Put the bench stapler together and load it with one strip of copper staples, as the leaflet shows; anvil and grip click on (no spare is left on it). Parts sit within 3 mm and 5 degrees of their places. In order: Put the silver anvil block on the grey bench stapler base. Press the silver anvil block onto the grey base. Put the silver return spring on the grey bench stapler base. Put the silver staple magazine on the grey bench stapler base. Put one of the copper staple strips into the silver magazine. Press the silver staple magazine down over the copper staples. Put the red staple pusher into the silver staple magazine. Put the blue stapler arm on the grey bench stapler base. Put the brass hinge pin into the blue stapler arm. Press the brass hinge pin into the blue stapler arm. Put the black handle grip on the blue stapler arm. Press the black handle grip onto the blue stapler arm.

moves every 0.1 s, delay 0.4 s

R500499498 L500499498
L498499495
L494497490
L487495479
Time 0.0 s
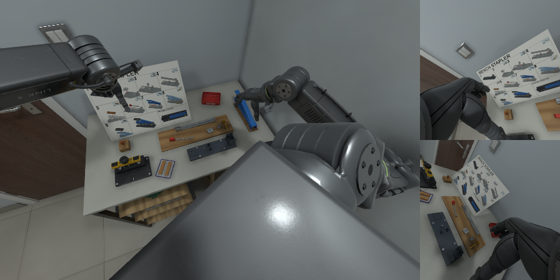C559 R531615354500600500432500573080t513490603i518589604m503590605r489590602l476588586e595589283 L428590343500600500568500426081t513510603i518411604m503410605r489410602l476412586e409526260

L478491467
L470488455
L464486445
L461485440
L459485438
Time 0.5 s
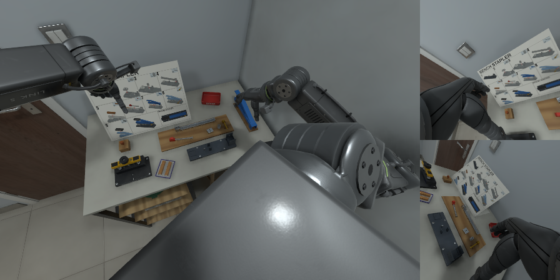C559 R531615353500600500432500573080t513490603i518589604m503590605r489590602l476588586e595589283 L426589340500600500568500426081t513510603i518411604m503410605r489410602l476412586e407525257

L459484437
L459484437e474492430
L459484437e479496428
L459484437e484500426
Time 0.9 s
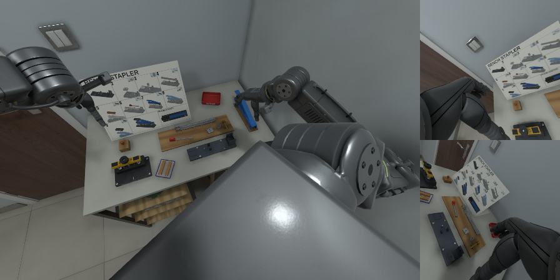C559 R531615353500600500432500573080t513490603i518589604m503590605r489590602l476588586e595589283 L415585325500600501568501426081t513510603i518411604m503410605r489410602l476412586e396520242

L458485437e488506424
R500499499 L458485437e493511424
L459485437
L459484437
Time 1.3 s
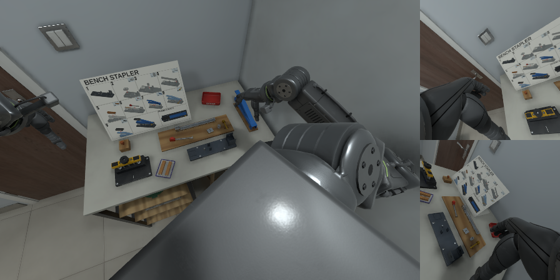C558 R531615354500600500432500573080t513490603i518589604m503590605r489590602l476588586e595589283 L403581307500600501568500426081t513510603i518411604m503410605r489410602l476412586e386517220

L459485437
L459485438
L461486441
L464486445
